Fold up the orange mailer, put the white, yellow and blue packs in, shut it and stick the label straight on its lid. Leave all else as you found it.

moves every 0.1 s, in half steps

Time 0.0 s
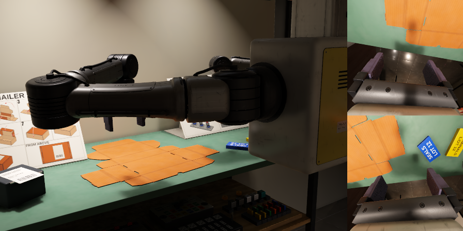C513 R543572586500600500584500554094e624535588 L462566510500600500584500554094e436532433

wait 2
L500502500
R500502500e500494500 Le500492500
Re502490499 Le501486497
Re502488499 Le500484500
Re502486499 Le501482497
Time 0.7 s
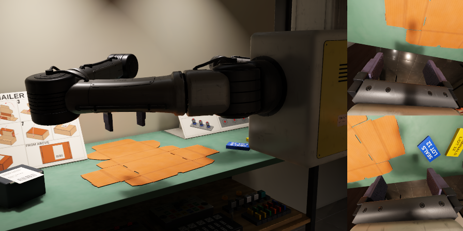C513 R543572586500600500584500554094e624533588 L462566510500600500584500554094e436529433

Re502486499 Le501482497
Re502482499 Le501478497
Re502482499 Le501476497
Re502480499 Le501476497
Re501482497 Le502478499
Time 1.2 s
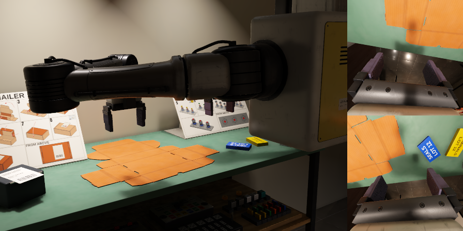C513 R543573586500600500584500554094e625528587 L462566510500600500584500554094e436523432

Re501480497 Le502474499
Re501476497 Le502470499
Re501476497 Le502472499
Re499478496 Le501472502
Re499480496 Le501474502
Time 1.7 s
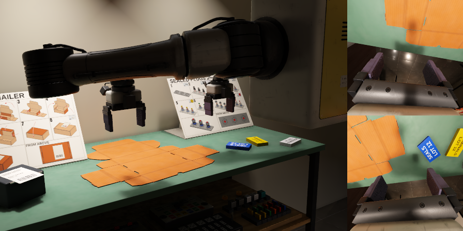C513 R543573586500600500584500553094e625522586 L462566509500600500584500554094e436516432

Re498480497 Le501476502
Re499482498 Le501480502
R500498500e499486498 Le501484502
Re501490497 L500498500e501488502
R500498500 Le501488502
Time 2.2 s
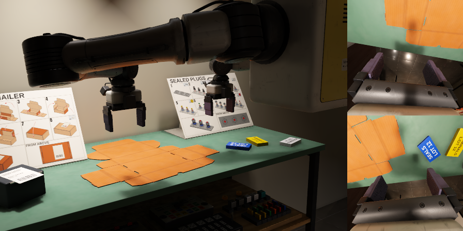C513 R543573586500600500584500554094e624518586 L462566509500600500584500554094e437511432

hold
hold
hold
hold
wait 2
B502500505
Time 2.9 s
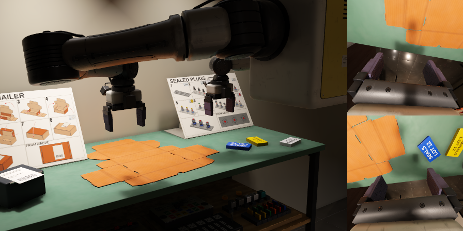C513 R543573586500600500584500554094e624518586 L462566510500600500584500554094e437510432

B507500517
B515500534
B522499549
B527498560
B529497567
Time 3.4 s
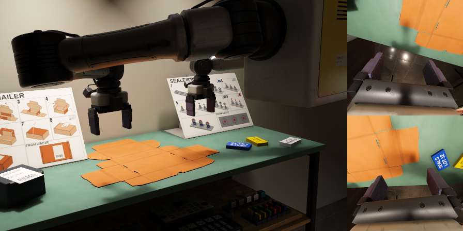C513 R525573586500600500578500563094e601518597 L453566501500600500578500563094e437510420

B529495569
B527494565
B524494556
B518495544
B511496529
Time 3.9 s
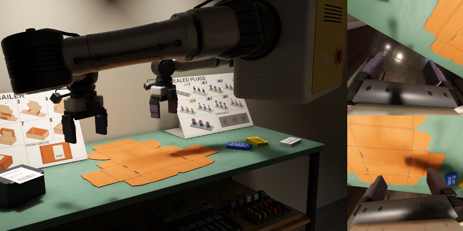C513 R487572582500600500560500580094e563518610 L438566482500600500560500580094e442510401

B504498512
hold
hold
hold
hold
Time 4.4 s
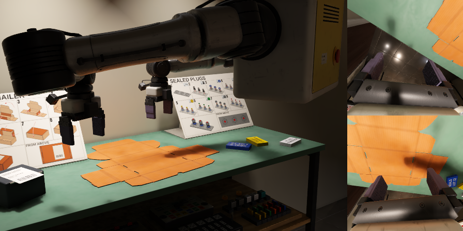C513 R485573581500600500559500581094e560518611 L438566480500600500558500581094e443510399

hold
E499501
E491507
E480515
E477518
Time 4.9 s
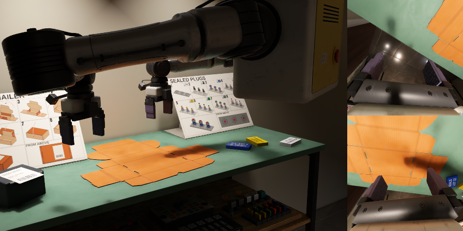C513 R485572581500600500559500581094e560518611 L438566480500600500558500581094e443510399

hold
hold
hold
hold
hold
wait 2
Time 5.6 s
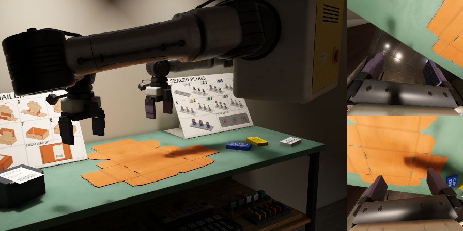C513 R485572581500600500558500581094e560518611 L438566480500600500558500581094e443510399

R504504507500502500460 L497508518500502500460
R511512513500504500460 L494518540500504500460
R522522529500508500460 L489530571500508500460
R529530539500512500500 L486538595500512500460
R537538549500514500500 L484544608500514500460
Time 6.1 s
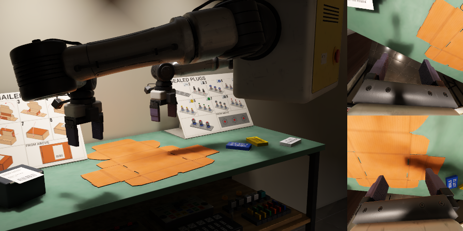C513 R489577586500600500563500578088e565519613 L435572494500600500563500578074e440515413

R540542552500516500460 L485546610500514500460
R542544554500516500460 L484546608500514500460
R542544554500516500460 L482546609501514502460e504522612
R542542554500516500460 L482546609501514502460e512520616
R539544550500516500460 L483544611503512501462e522522613
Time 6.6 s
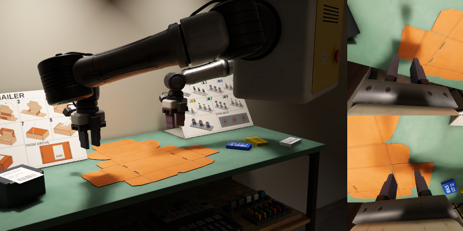C513 R501589602500600500575500566038e578524616 L431585526500600499573500568024e440522443

R531550545500514500460 L484546608502512499500
R522558537500510500466 L482550602500512500500
R509558527e500518494 L483564583501510502500
R499556517500502500500e489518491 L486574561501508502500
R496544508 L490568533501504502500
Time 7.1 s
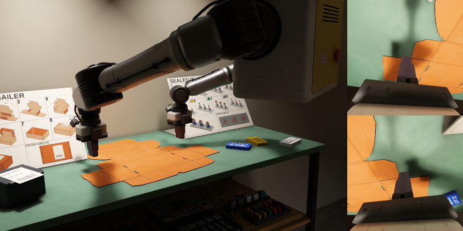C513 R504604609500600499579500561000e581528615 L427602548501600499579500561000e452530473

R499530503 L492552513
R498512501 L492530502
L496510501
hold
hold
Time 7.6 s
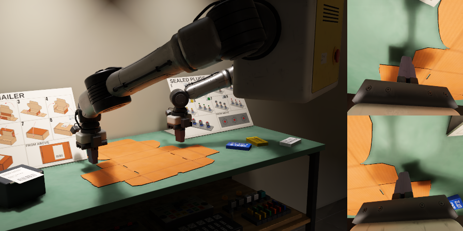C513 R504607610500600500579500561000e580530614 L426607549500600500579500561000e456533478

R495514497506500494500 L501516504496500506500
R490528495511502488500 L504528507491500511500
R489528493 L509528508
R492520494503500497500 L508520506497500503500
R494512494 L508510506
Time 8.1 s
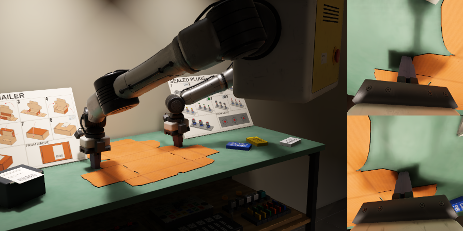C513 R502612608506600505579492561000e574533611 L427612550495600495579507561000e461536483

R491502492 L509502508
R491494492 L508494506
R492486494 L506486504
R492476494 L506476506
R489470493499500503500 L509470510
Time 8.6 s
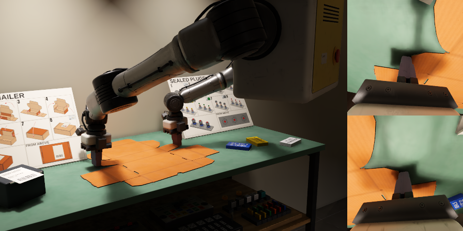C513 R501609608506600505579492561000e573532611 L428609551494600495579508561000e460535483

R486466490494500508500 L514468510506500494500
R486470490490500514500 L514472510511500488500
R497494497 L505496503509502489500
R511522507 L494524494
R514538510e506510498 L491538490
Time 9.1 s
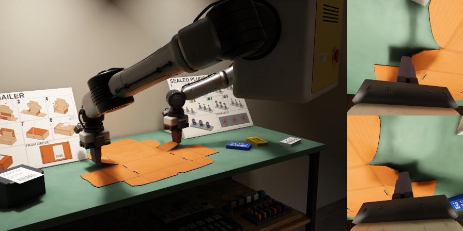C513 R501608608501600501579499561000e577532612 L428608551500600500579500561000e458534480

R511536507 L494538494
R500522500 L498522501
R490504495 L506504504
R489486493 L508486506
R489472493 L508474506e486484494
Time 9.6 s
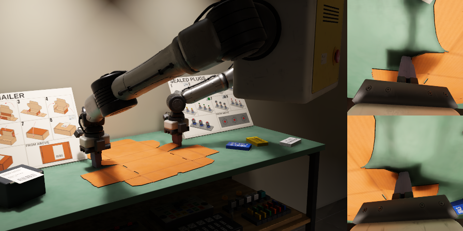C513 R501610607501600501579499561000e576533612 L428610551500600500579500561000e460536481

R489468491497500505500 L512468511503500497500e485480492
R484468488494500508500 L515468514506500492500e487484492
R481470485491500511500 L521472514509500489500
R477472482490500514500 L525474519510500486500
R472476478488500516500 L531478524512500484500
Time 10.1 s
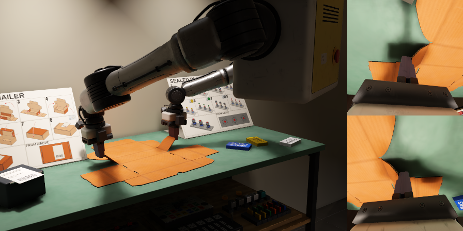C513 R497603605493600496579508561000e577530613 L431603554506600505579492561000e456533478

R468484472488500514500 L536482528512500484500
R466490471492500509500 L538488528508500491500
R463494470 L538494528503500497500
R459504469 L541504531
R458512467 L542512533
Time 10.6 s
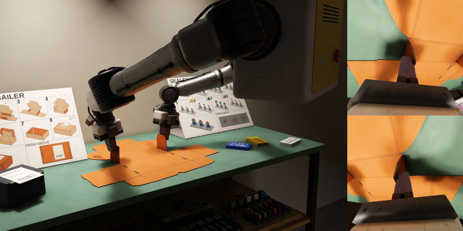C513 R486601596487599490578517561000e572532611 L442601562514598511578483560000e458534481

R461522470e458510480 L539522530
R469528474 L533528525
R477532480 L524532517
R482534485 L519534513
R489532491 L513534508
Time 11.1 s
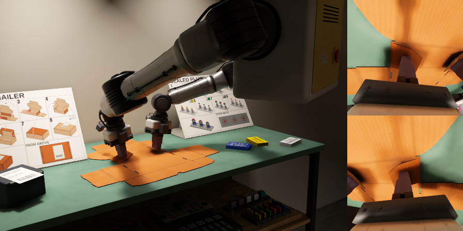C513 R480608591487599490578517560000e563536605 L449608568514598511578483560000e466537488

R494528496 L508528504
R497518499 L503516501
hold
hold
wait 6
R508492504 L494490494
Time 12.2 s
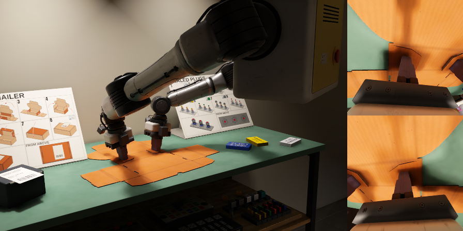C513 R479610591487599490578517561000e562538604 L450610568514599510578483560000e468538490

R519472513 L485470486
R539448523501500497500 L467448469497500503500e451470459
R558440530504500494500 L455440451496500506500e440464444
R577458524508500491500 L456458430494500508500e439472427
R591484509509500489500 L468484414491500511500e446484417
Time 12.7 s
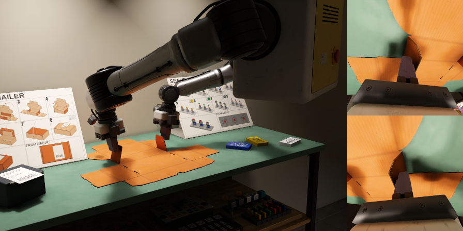C513 R491599596490599493578512561000e573531612 L441599558510599508578488561000e455532477

R594502480507500489500 L499504404490500509500e453494412
R591510456505500490500 L521510403492500509500
R584514441505500490500e542500507 L534514403492500509500
R580516436508500491500e535502504 L538516404492500509500
R580516436508500491500e532506502 L541516405494500506500
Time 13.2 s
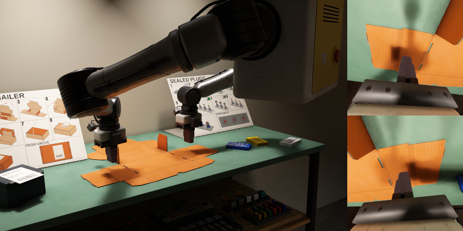C513 R514601585499600500579501561000e587530615 L446602532500600501579499561000e445532454

R583516438505500490500e531514498 L541516405494500506500
R579522439503500491500e526518496 L540522409494500506500
R570526442504500492500e519520494 L538526421494500506500
R547534457 L530534444
R522536472501500497500 L522538470
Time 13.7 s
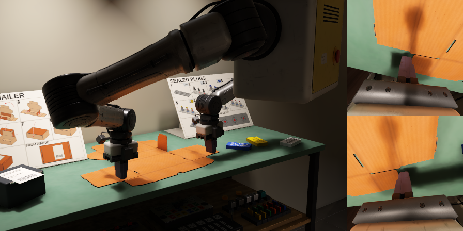C513 R533608570505600504579493561000e593534614 L457608510495600496579506561000e443534437

R505532484 L514530491498500501500
R495520491 L509520503
R490510495 L509510508
R490502495 L509502508
R489496493 L506494504
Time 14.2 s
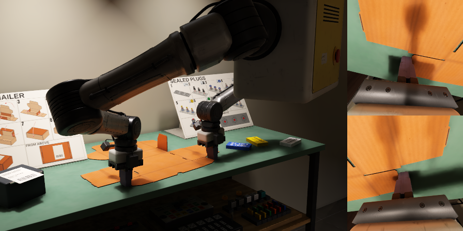C513 R534612567506600505579492561000e591538612 L460612510494600495579507561000e445537438

R490488495 L503486503
R490476495 L506476504
R490468495499500503500 L509470510
R487466492494500508500 L512468511506500494500
R487472492492500513500 L514472510511500488500
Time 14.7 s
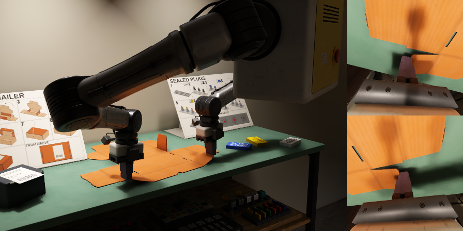C513 R532607566505600504579494561000e591536613 L460606511495600496579506562000e444534437

R497496499493500511500 L503498501509502489500
R509524508 L491524492
R514538510 L489538491
R509536508e506506498 L492536494
R500522500 L500522500
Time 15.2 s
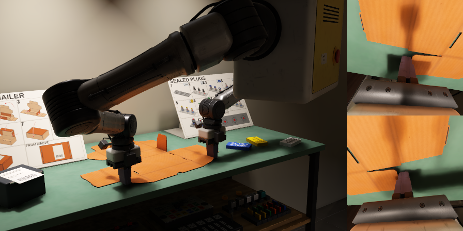C513 R534611567500600501579499561000e595537613 L459611510500600500579500561000e445537435

R490504495 L506506506
R489486493 L509486508
R492474494 L509474508e493484504
R489468491497500503500 L511468509503500497500
R484468490494500508500 L514468510506500492500
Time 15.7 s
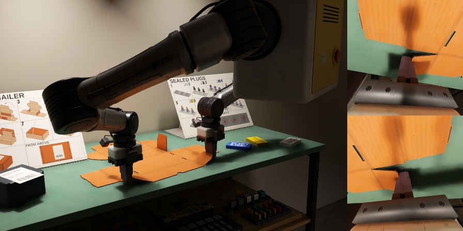C513 R532608566500600500579500561000e593536613 L461608511500600500579500561000e444535436

R481470485491500511500 L519470515509500489500
R477472482490502514500 L524474517510500486500
R472478478488502516500 L530478522512500484500
R467484475488500516500 L533484525512500486500
R466490471492500509500 L536490526508500491500
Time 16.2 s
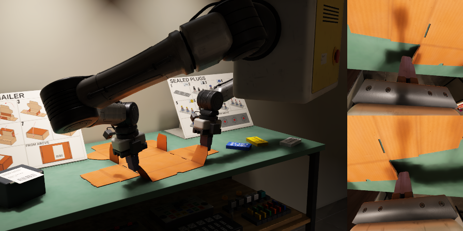C513 R526601561488599491578515561000e594535614 L467601516512599509578485561000e444535434

R463494470497500503500 L536492528
R459502469e450514487 L540502531
R456512468e446516484 L542512533
R461520470 L540522531
R469528474 L533528525
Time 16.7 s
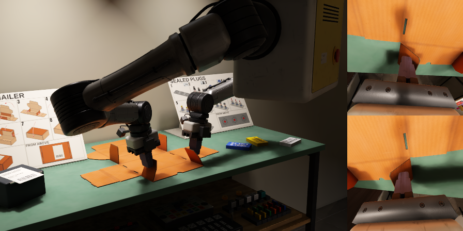C513 R516602554487599490578517560000e582540610 L476602523513599511578483560000e446539443

R477532480 L525532519
R483534487 L519534513
R489532491 L513532508
R494528496 L508528504e506508511
R497518499 L503518501e502502506
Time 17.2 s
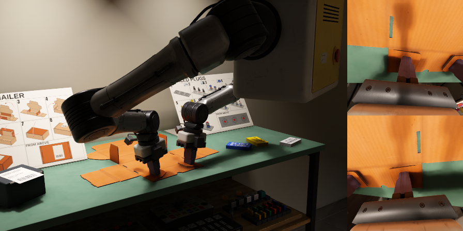C513 R511610550487599490578517560000e577545606 L482610527513599511578483560000e450543448

hold
hold
hold
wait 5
R503504501 L492494494
R506492506 L484472488500500500540
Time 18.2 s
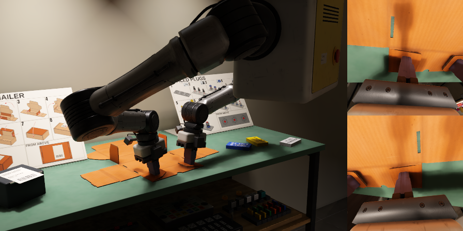C513 R511610550487599490578517560000e577545606 L481609527514599510578483560000e449543448

R517470513 L468440479497500503540
R525448519502500499540 L461416477494502508540
R530444520508500499500e518462524 L458416488494508513540
R530450516513500502500 L463432501492516515540
R525466505521502506500 L476458510494532514533
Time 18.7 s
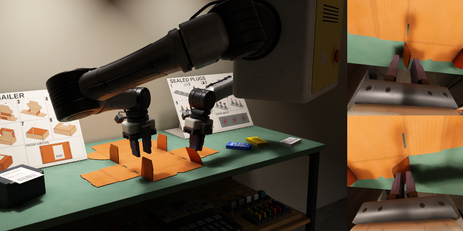C513 R518598554485599497578514561013e582538611 L471590524504600505584494554034e443531445

R520478496529502512500 L489478512498544513500
R515488487533502517500 L493492511500552515500e494474521
R512490486535502518500 L495496512502554514500
R510492486535504518500 L496496514502554512500
R510490486536504520500 L496496514502554512500
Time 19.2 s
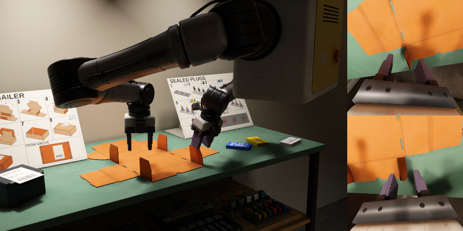C513 R521594551471592528578506562040e579542608 L470588527495600506600505508054e442525450

R512492484536502520500e466528473 L495498512502554512500
R510492484535502518500e461526470 L496496514502554512500
R507498489533502517500e466526471 L496496514502554514500
R503508495528502514500 L496496514502554514500
R497526505520502508500 L498496513502554512500
